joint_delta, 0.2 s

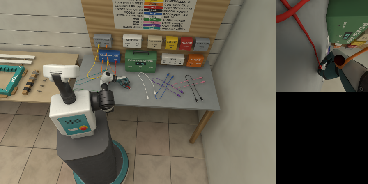R joints 23 -1 64 -62 -93 35, 429 -375 832, -58 -51 -63, 64 -77 4, 2, tips 14 35 124, 15 60 127, 6 44 74, -10 40 66, -22 39 59. Torso joints 373. Base. Camera -631 -230 2168, 59 -13 -80, -20 -98 1

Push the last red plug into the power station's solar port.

R498500500504500500499t501502499i501493499m500500499r500500500l500500500 B500500500
